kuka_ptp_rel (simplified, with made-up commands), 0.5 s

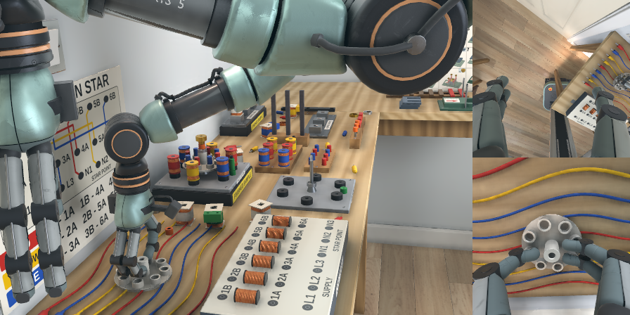R joints 23 2 49 1 -72 -61, 515 -255 818, 0 0 -100, 50 87 0, 31, tips 0 -25 130, 12 23 131, -12 23 131. L joints 39 -14 70 -11 -109 95, 599 129 1081, 0 0 -100, 0 -100 0, 126, tips 0 75 145, 12 -74 147, -12 -74 147. Torso joints 915. Base. Camera 528 578 1288, -21 -92 -32, -97 24 -5

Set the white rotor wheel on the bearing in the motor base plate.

R: GRIP(15.3)
R: SET_thumb({thumb_x 0.0, thumb_y 6.3, thumb_z 0.0})
R: SET_index({index_x 0.0, index_y -8.8, index_z -0.3})
R: SET_middle({middle_x 0.0, middle_y -9.3, middle_z -0.1})
